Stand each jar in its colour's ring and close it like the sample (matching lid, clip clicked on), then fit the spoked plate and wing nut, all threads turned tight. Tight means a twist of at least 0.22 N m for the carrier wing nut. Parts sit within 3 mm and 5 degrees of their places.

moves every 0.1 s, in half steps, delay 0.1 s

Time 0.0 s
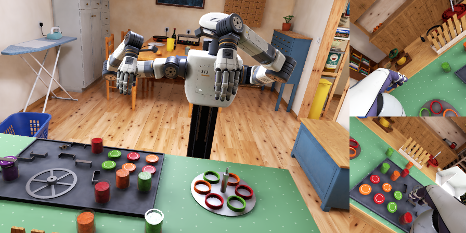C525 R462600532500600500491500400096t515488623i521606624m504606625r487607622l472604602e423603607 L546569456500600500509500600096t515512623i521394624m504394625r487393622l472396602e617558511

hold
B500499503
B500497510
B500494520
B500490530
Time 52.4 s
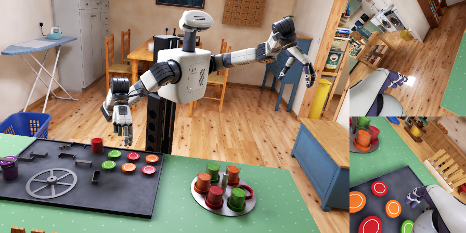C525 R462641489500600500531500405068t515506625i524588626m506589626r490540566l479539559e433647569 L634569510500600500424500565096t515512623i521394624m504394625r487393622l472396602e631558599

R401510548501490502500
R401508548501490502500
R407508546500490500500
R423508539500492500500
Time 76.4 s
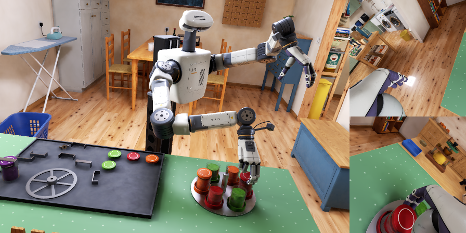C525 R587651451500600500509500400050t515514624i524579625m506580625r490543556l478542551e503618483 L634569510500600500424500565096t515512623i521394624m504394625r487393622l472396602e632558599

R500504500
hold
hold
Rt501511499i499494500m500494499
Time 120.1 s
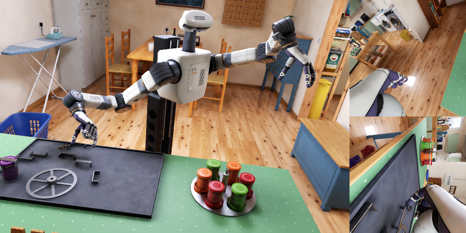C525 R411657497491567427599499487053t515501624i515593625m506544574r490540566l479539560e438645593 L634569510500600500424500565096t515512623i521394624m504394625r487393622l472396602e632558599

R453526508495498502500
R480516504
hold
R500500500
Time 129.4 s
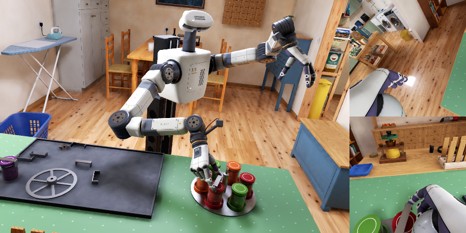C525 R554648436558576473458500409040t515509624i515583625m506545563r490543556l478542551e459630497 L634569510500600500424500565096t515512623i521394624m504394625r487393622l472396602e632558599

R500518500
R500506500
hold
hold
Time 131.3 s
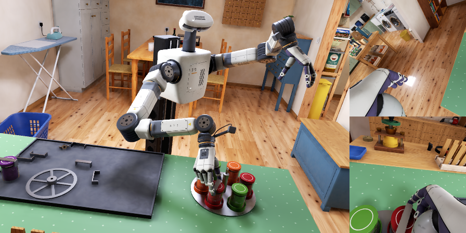C525 R555651436534593484458500409047t515504625i515589625m506543574r490541565l479539559e472630491 L634569510500600500424500565096t515512623i521394624m504394625r487393622l472396602e632558599

R507496497517500534500l500501501
R507498497516500537500t500505500i500495500
R507500497516498537500t500511500i500489500
R507500497517500532500t500510500
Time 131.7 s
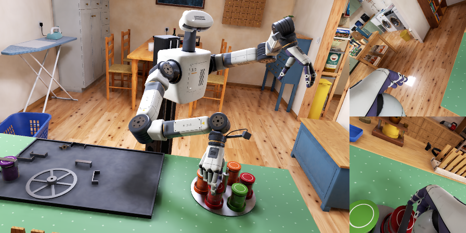C525 R555651436509599496458500409042t515507625i515585626m506543574r490540566l479539560e486628487 L634569510500600500424500565096t515512623i521394624m504394625r487393622l472396602e631558599

R504498498509500520500i501492500m500500499l500500499
R502500499504500509500t502522498i503478498m500500497r500500497l500500497
Rt503536493i504464492
R500500500t503536493i503464492m500500497r500500497l501500497
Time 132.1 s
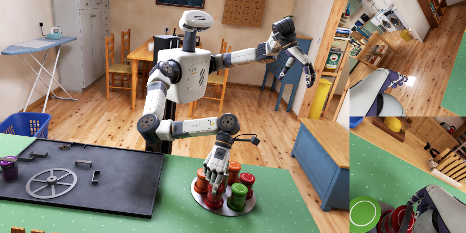C525 R555651435500600501458500409040t515509625i516584626m506543572r490540564l479539558e491626486 L634569510500600500424500565096t515512623i521394624m504394625r487393622l472396602e632558599

Rt503538491i503462490m500500497r500500497
Rm500500497l501501498
Rm500500497r500500497l500500498
R500500500497500499500m500500497l500500498
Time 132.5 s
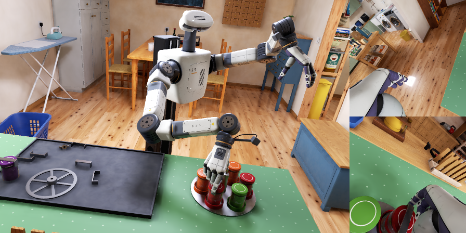C525 R555651436500600501458500409039t516510624i513583625m506543568r490540561l479540555e491626486 L634569510500600500424500565096t515512623i521394624m504394625r487393622l472396602e632558599

R499502498m500500497r500501497l500500498
R499510498
R497518499t501538492m500501498l500501498
R498524501
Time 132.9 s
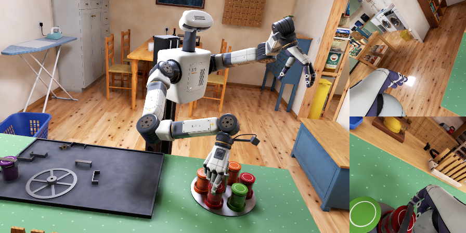C525 R555651435501600499458499409039t516509624i513583625m506544565r490541558l479540552e490627486 L634569510500600500424500565096t515512623i521394624m504394625r487393622l472396602e632558599

R500530500m500501498r499501499
R500534500
R500538500t502538492i506463491m500501499r500501499l500501499
hold
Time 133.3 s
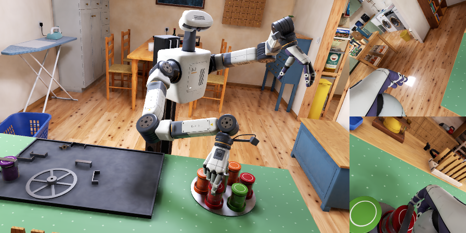C525 R555652435502600498458499409039t515509624i513583625m506545563r490542557l478541551e490627487 L634569511500600500424500565096t515512623i521394624m504394625r487393622l472396602e632558599

hold
R499526498r500501499e496500500
R499514498
R499504498
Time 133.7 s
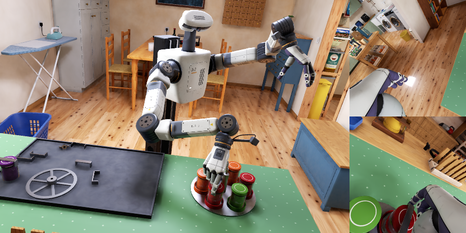C525 R555652435501600499458499409040t516509624i513583625m506545563r490543556l478542551e490626486 L634569511500600500424500565096t515512623i521394624m504394625r487393622l472396602e632558599

R500496500
R500490500
R500486500
R500486500
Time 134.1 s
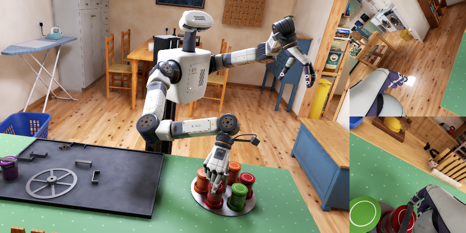C525 R555651435500600500458500409040t516509624i514583625m506545563r490543556l478542551e490626486 L634570510500600500424500565096t515512623i521394624m504394625r487393622l472396602e631558599

hold
hold
R500496500
hold
R498498501
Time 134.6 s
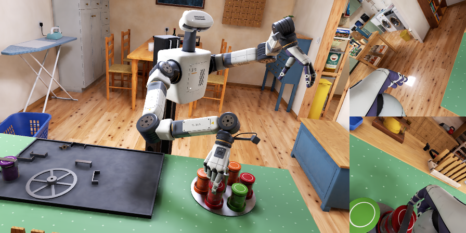C525 R555650435500600500458500409040t515509624i514583625m506545563r490543556l478542551e490626486 L634569510500600500424500565096t515512623i521394624m504394625r487393622l472396602e631558599

R498506501
R500508500
R500506500
R500504500t501520498i502481498
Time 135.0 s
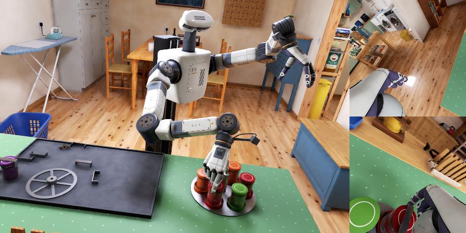C525 R555651435500600500458500409040t515509624i514583625m506545563r490543556l478542551e490626486 L634569510500600500424500565096t515512623i521394624m504394625r487393622l472396602e631558599

Rt501500500i500499500
R500498500t500498500i500502500
Rt500497500i500504500
Rt499491500i500509500m500499503r500499502l500499501
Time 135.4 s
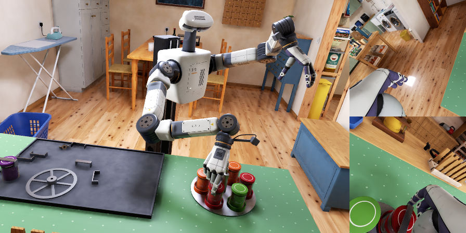C525 R555651435500600499458500409044t516506624i514585625m506545563r490543556l478542551e490626486 L634569510500600500424500565096t515512623i521394624m504394625r487393622l472396602e632558599

Rm500499506r500498506l501498505
Rt500497500i501503500m500500506r500499505l500499504
R500496500i501501500m500500506r500499503l501498503
R497470503t500501500m500499505r500500502l500499504
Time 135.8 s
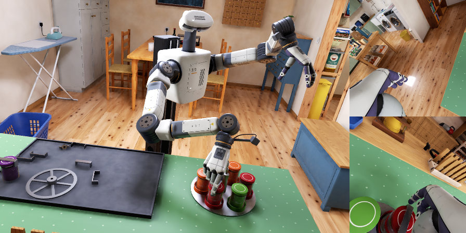C525 R555651435500600499458500409055t515499624i514593625m506544568r490541560l478540554e490626486 L634569510500600500424500565096t515512623i521394624m504394625r487393622l472396602e632558599

R491444509500498500500m500499504
R466432526500490500500r500500502
R440438547500482500500r500500502l501500502e420466496
R419448558500476500500m500500501e383444502
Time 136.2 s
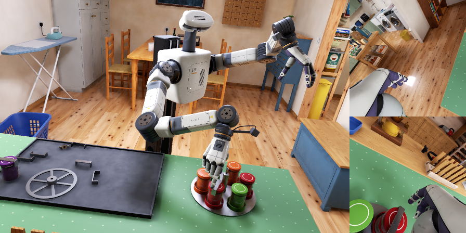C525 R553642437500600499460500408053t515500625i515593625m506543573r490541563l478539558e488623485 L635570510500600500424500565096t515512623i521394624m504394625r487393622l472396602e632558599

R410458562502476499500r500500502e361422512
R406470559501476497500e355402528
R405478551502478495500e350378547
R412488539501482493500r500500501e358348565
